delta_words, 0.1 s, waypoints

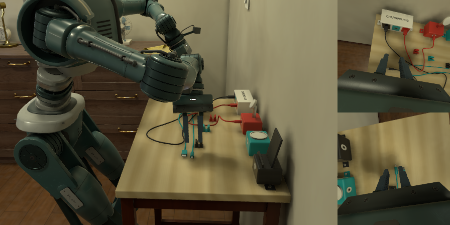R 61 440 884, 1 90 -44, -100 1 -2, 26. L 95 361 1265, 52 85 -9, -15 -1 -99, 30. Base. Camera 496, -1 38 93, 100 2 0

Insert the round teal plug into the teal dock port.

R down 3 cw 3 L right 0 tipaway 0 B500500500
